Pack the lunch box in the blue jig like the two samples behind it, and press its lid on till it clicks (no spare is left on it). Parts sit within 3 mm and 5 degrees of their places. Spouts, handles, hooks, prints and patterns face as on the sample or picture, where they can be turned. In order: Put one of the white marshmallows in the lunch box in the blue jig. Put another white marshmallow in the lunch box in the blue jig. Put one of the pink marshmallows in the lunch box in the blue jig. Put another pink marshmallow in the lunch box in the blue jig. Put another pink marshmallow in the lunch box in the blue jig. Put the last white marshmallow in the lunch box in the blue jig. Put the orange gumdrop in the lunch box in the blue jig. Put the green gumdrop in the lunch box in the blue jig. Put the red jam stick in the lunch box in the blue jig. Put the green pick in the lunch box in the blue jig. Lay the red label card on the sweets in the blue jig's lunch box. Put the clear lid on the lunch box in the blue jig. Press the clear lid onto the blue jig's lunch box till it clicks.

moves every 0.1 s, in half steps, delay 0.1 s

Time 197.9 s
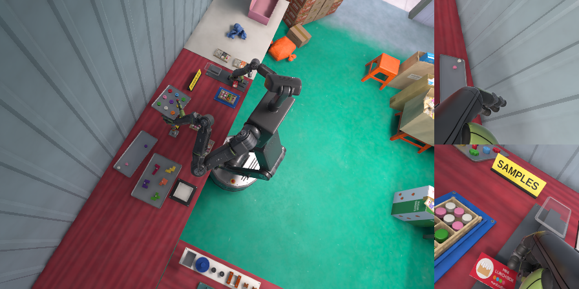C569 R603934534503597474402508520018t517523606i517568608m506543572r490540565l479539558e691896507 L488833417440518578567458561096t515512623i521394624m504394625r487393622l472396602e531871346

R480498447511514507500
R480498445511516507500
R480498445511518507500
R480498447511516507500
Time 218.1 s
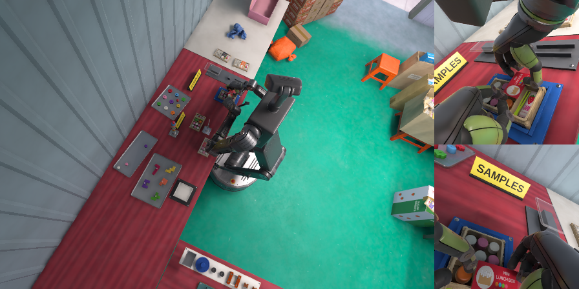C569 R594935512488599492422496562017t517523606i517567607m506543573r490541564l479539558e685909471 L591932483518597516544507411000t532422595i529389620m506460564r490463559l478462554e556905388

L486488473
L488490473
L491492479
L495494488
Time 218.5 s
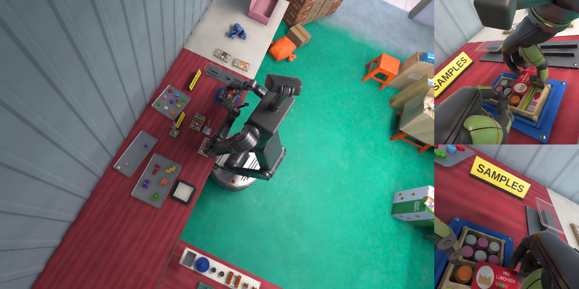C569 R594935511489599492422496562017t517523606i517567607m506543573r490541564l479539558e685909471 L588929478518597517544507411000t532422595i529390621m506460564r490463559l478462554e554904384

hold
hold
hold
hold
R498498494
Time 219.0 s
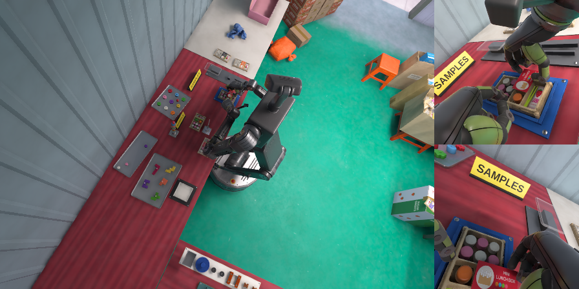C569 R594935511488599492422496562017t517523606i517567607m506543573r490541564l479539558e685909471 L588929477518597516544507411000t532422595i529390621m506460564r490463559l478462554e553904382

R495498490
R493498486e498500500
R493498484500498500500e503498508
R493498482e505498512
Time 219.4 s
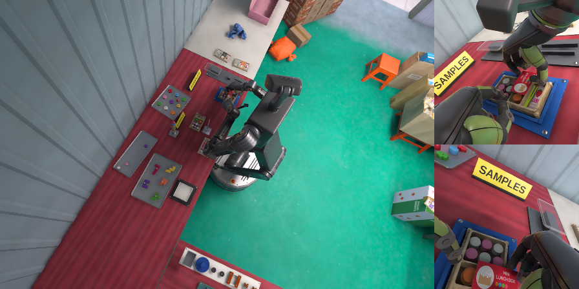C569 R593934509489599492421496562017t517523606i517567607m506543573r490541564l479539558e684910471 L588929477518597516544507411000t532422595i529390621m506460564r490463559l478462554e553904382

R493498482e503498508
R493500482e500500502
R493502486e498502496
R495504490e498502494
